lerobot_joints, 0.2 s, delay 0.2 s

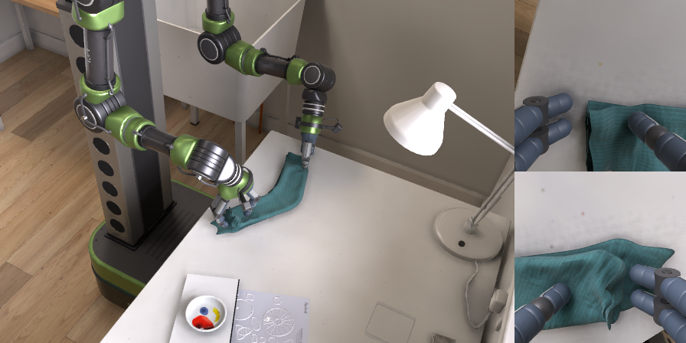R joints 8 -18 119 36 -81 118, 381 -197 128, 1 1 -100, -58 -82 -1, 49, tips 0 -34 145, 12 33 146, -12 33 147. L joints -9 -5 107 36 -83 118, 445 100 128, 1 -1 -100, 31 -95 1, 46, tips 0 32 145, 12 -31 147, -12 -31 146. Torso joints 592. Base. Camera 820 -1005 1191, -31 64 -70, 88 47 5
{"right_j1.pos": 7.8, "right_j2.pos": -18.3, "right_j3.pos": 118.8, "right_j4.pos": 35.8, "right_j5.pos": -80.9, "right_j6.pos": 118.0, "right_grip.pos": 39, "right_thumb_x.pos": 0.0, "right_thumb_y.pos": -33.5, "right_thumb_z.pos": 145.3, "right_index_x.pos": 11.5, "right_index_y.pos": 32.6, "right_index_z.pos": 146.4, "right_middle_x.pos": -11.5, "right_middle_y.pos": 32.6, "right_middle_z.pos": 146.7, "left_j1.pos": -8.6, "left_j2.pos": -5.2, "left_j3.pos": 107.1, "left_j4.pos": 35.9, "left_j5.pos": -82.6, "left_j6.pos": 117.8, "left_grip.pos": 36, "left_thumb_x.pos": 0.0, "left_thumb_y.pos": 32.0, "left_thumb_z.pos": 145.2, "left_index_x.pos": 11.5, "left_index_y.pos": -31.0, "left_index_z.pos": 146.9, "left_middle_x.pos": -11.5, "left_middle_y.pos": -31.1, "left_middle_z.pos": 146.4, "t1.pos": 591.8, "forward.pos": 0.0, "left.pos": 0.0, "turn_left.pos": 0.0}

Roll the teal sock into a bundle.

{"right_j1.pos": 10.4, "right_j2.pos": -18.0, "right_j3.pos": 121.4, "right_j4.pos": 37.0, "right_j5.pos": -86.6, "right_j6.pos": 115.1, "right_grip.pos": 43, "right_thumb_x.pos": 0.0, "right_thumb_y.pos": -36.6, "right_thumb_z.pos": 145.3, "right_index_x.pos": 11.5, "right_index_y.pos": 35.5, "right_index_z.pos": 146.4, "right_middle_x.pos": -11.5, "right_middle_y.pos": 35.6, "right_middle_z.pos": 146.7, "left_j1.pos": -10.2, "left_j2.pos": -5.9, "left_j3.pos": 110.9, "left_j4.pos": 34.9, "left_j5.pos": -84.6, "left_j6.pos": 120.8, "left_grip.pos": 31, "left_thumb_x.pos": 0.0, "left_thumb_y.pos": 28.9, "left_thumb_z.pos": 144.7, "left_index_x.pos": 11.5, "left_index_y.pos": -27.5, "left_index_z.pos": 145.9, "left_middle_x.pos": -11.5, "left_middle_y.pos": -28.1, "left_middle_z.pos": 146.4, "t1.pos": 591.0, "forward.pos": 0.0, "left.pos": 0.0, "turn_left.pos": 0.0}
